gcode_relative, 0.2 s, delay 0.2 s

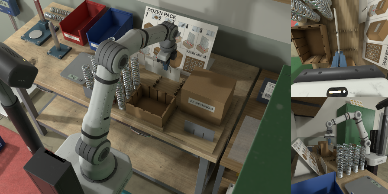R 590 -79 197, 0 4 -100, 100 0 0, 2. Base. Camera -397 -576 1300, 54 34 -77, 49 -87 -5

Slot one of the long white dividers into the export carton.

G91 G1 X-41.9 Y-3.9 Z-2.4 A0.5 B0.2 C0.0 S0.0
